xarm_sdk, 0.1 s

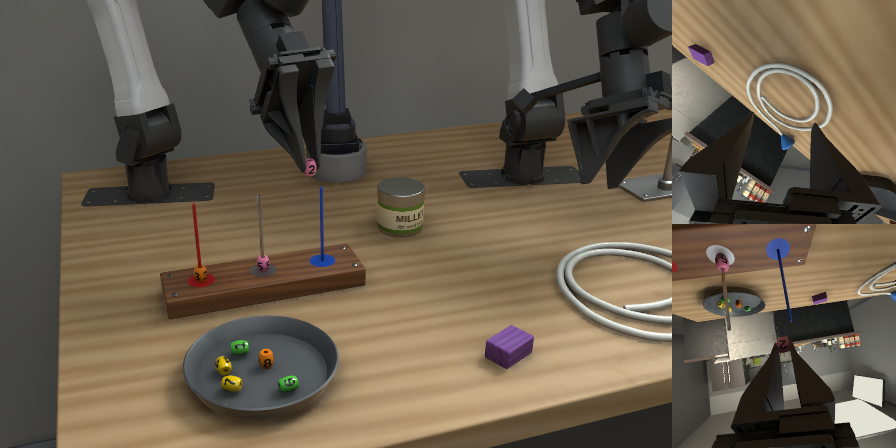R 345 -68 958, 76 29 -58, -36 93 0, 15. L 323 300 910, 54 -1 -84, -56 74 -37, 75. Camera 1150 -115 1277, -89 9 -45, 10 99 -1
right.set_servo_cartesian([345.5, -67.9, 958.4, 180.0, 54.3, -158.8])
right.set_gripper_position(170)
left.set_servo_cartesian([322.6, 299.6, 909.9, -156.6, 23.1, -133.3])
left.set_gripper_position(850)

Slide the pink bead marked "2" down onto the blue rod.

right.set_servo_cartesian([343.2, -56.7, 949.8, 180.0, 54.2, -158.8])
right.set_gripper_position(127)
